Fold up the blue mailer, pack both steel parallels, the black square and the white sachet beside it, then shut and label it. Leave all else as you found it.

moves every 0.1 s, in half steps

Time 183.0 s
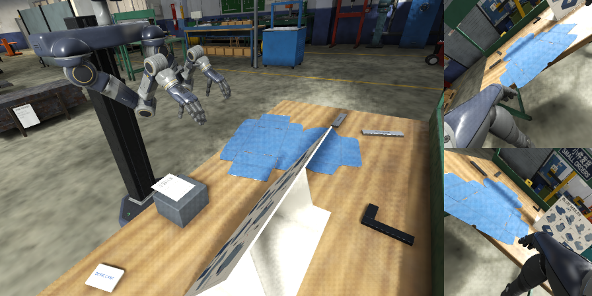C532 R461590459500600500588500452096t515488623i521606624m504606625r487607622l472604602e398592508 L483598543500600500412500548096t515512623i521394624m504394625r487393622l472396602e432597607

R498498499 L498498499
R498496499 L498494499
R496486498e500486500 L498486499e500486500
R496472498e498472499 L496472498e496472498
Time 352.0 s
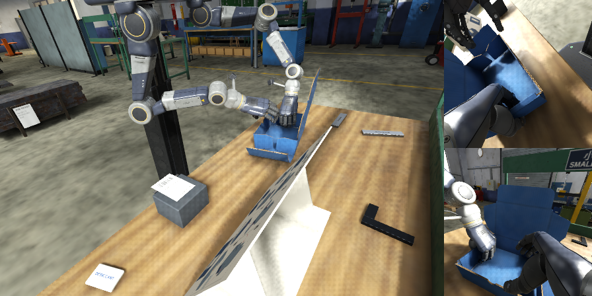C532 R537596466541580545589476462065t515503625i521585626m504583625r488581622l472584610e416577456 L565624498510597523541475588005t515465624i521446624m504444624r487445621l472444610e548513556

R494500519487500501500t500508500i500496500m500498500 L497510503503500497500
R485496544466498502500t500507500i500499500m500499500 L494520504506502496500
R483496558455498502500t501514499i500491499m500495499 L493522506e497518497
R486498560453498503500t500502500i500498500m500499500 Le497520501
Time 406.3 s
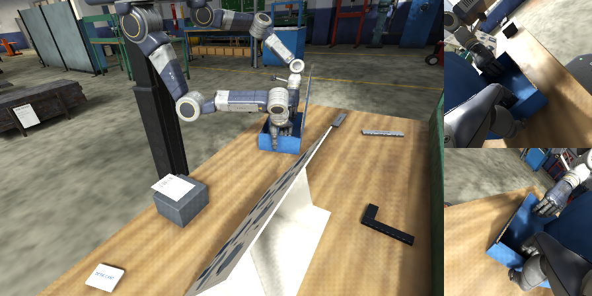C532 R545620447497600491537510593023t516522623i522560625m504560625r488565621l472560610e466571442 L566619501501600502543497590021t517472624i521435625m504436625r488439621l473437609e543522573

Rt499491501i499517500m500517500l500518500 Lt499519500i500480500m500480500r500483501l498481501
Rt499499500i500509500l501510499 Lt499512500i500488500r500488501l500484500
Rt500503500 Li500495500r499490500l501490499
hold
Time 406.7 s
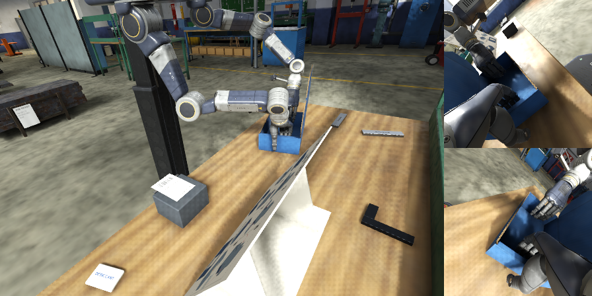C532 R545620447497600491537510593046t515515624i521576625m504577625r488577621l472579609e466571442 L566619501501600502543497590058t515490624i521416625m504417625r488420622l472415610e543522573

hold
hold
hold
hold
R496488498 L497490501
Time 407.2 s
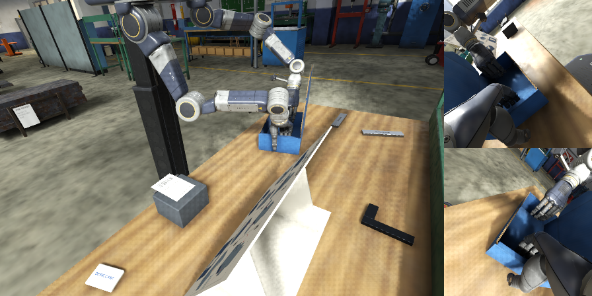C532 R545620447497600491537510593045t515517624i521576625m504577625r488577621l472580609e466571442 L566618501501600502543497590059t515490624i521416625m504416625r487415622l473414609e543522573

R490454498499500502500 L495462502501500498500
R485426495500502500500 L495436506501498498500
R482418492501510498500 L494428513500496500500
R481424489503518497500 L496436518500490500500
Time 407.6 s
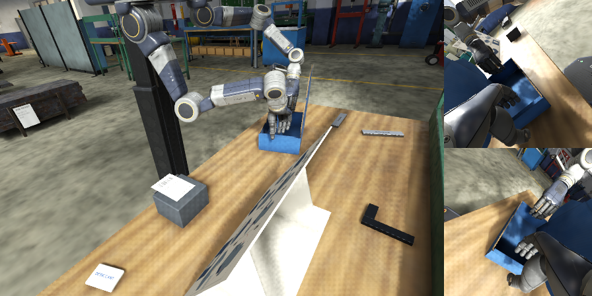C532 R542605446497600491542509591045t515517624i521577625m504577625r488577621l472580609e465572441 L565605503502600503541497591059t515490624i521416625m504416625r487415622l473414609e544513578

R480440480505528494500 L504450526500482500500
R481456469507538490500 L512466536499476502500
R480466467507544490500 L518482548499470502500
R481468465507546490500 L522492554498466499500
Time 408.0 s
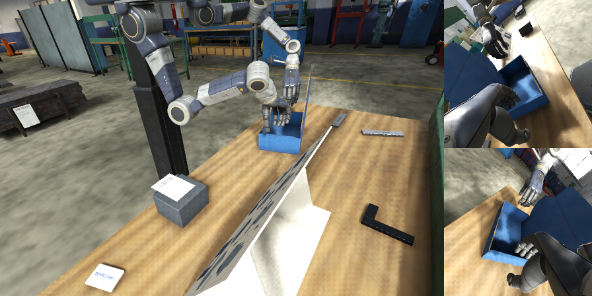C532 R538595440503600496567501574045t515517624i521577625m504577625r488577621l472580609e458575443 L569599512501600502522497598059t515490624i521416625m504416625r487415622l473414609e540506587

R479470464506546487500 L520498557498466499500
R479470464506546487500 L518500558500466500500
R479470464508546488500 L518500558500464500500
R479470464508546488500 L518500557498464499500
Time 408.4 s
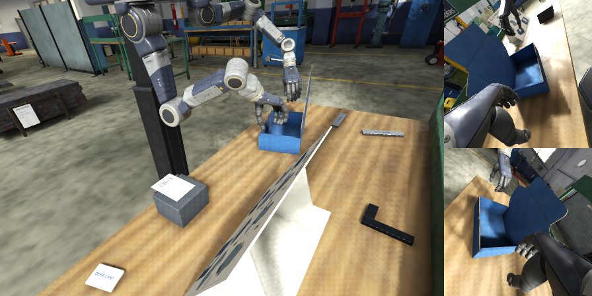C532 R534588432511599499588490546045t515517624i521577625m504577625r488577621l472580609e449578447 L573599525500600502494498600059t515490624i521416625m504416625r487415622l473414609e534503597

R479470464508546488500 L517500556498466499500
R479470464506546487500 L516500558500466500500
R477470463506546487500 L516500558500466500500
R478470466508546488500 L516500558498466499500
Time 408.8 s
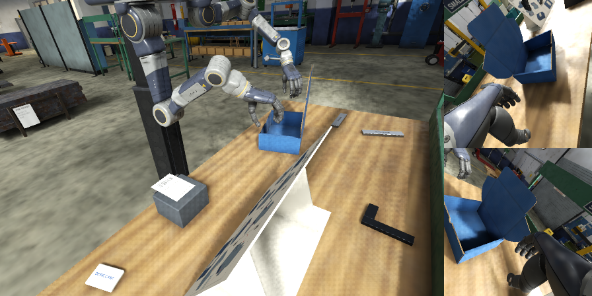C532 R530582424521598499597480512045t515517624i521577625m504577625r488577621l472580609e441579451 L577600538500600501468499595059t515490624i521416625m504416625r487415622l473414609e528501604

R478470466508546488500 L516500558498464499500
R481474469505538489500 L515500550500470500500
R488486483502522495500 L507500527500484500500
R496496494
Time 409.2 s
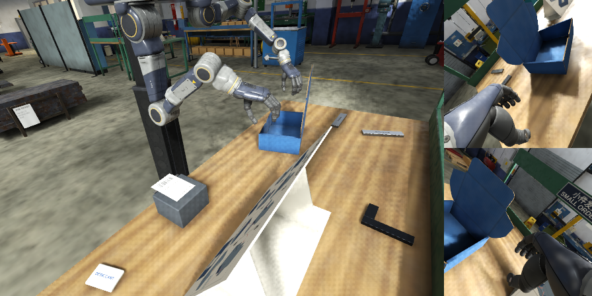C532 R528577419526597497596474488045t515517624i521577625m504577625r488577621l472580609e436579454 L580600547500600500452500588059t515490624i521416625m504416625r487415622l473414609e523500608

hold
hold
hold
hold
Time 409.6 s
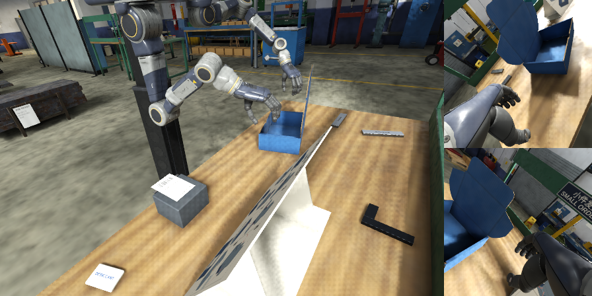C532 R528577419526597497596474488045t515517624i521577625m504577625r488577621l472580609e436579454 L580600547500600500452500588059t515490624i521416625m504416625r487415622l473414609e523500608

R496500500 L496496498
hold
L496498498
hold
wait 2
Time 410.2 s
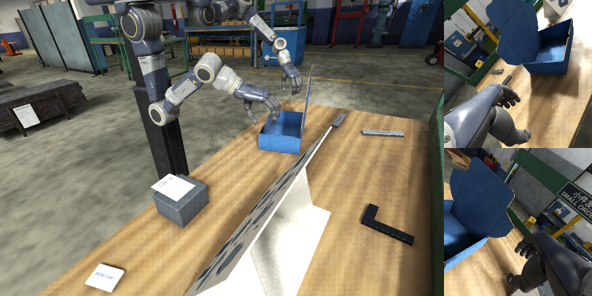C532 R528578419526597497596474488045t515517624i521577625m504577625r488577621l472580609e436579454 L579600547500600500452500588059t515490624i521416625m504416625r487415622l473414609e523499608

B501502496
B503508487
B506515476
B509522465
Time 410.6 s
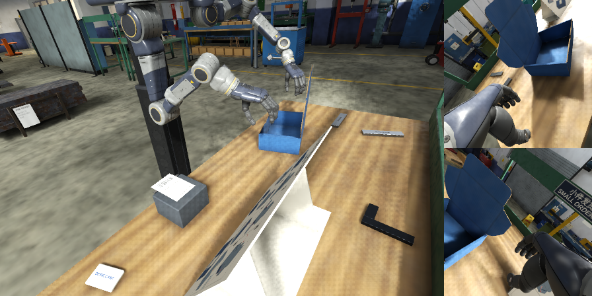C532 R526578417526597496595474483045t515517624i521577625m504577625r488577621l472580609e436579457 L584599542500600500457500590059t515490624i521416625m504416625r487415622l473414609e529499608

B512528455
B515534446
R499498502 B517538439
B519542433
